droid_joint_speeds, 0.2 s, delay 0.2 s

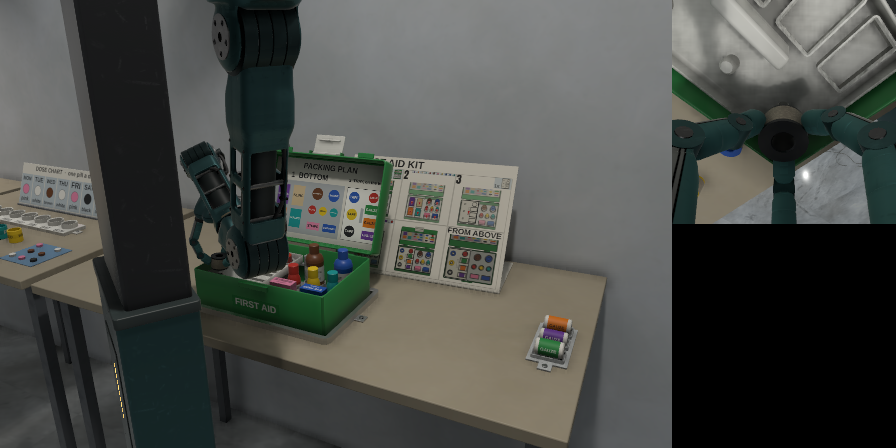R joints -95 3 118 -25 -89 -140, 92 357 914, -5 3 -100, -65 -76 0, 32, tips 0 -25 152, 21 12 152, -21 12 152. Torso joints 745. Base. Camera -217 -803 1391, 43 84 -33, 88 -47 -3

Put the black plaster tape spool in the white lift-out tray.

[-0.06, 0.03, -0.12, -0.10, 0.03, 0.03, 0.88, 0.000, 0.000, 0.000, 0.000, 0.000, 0.000, 0.000, 0.000, 0.000, 0.000, 0.000, 0.000, 0.00]
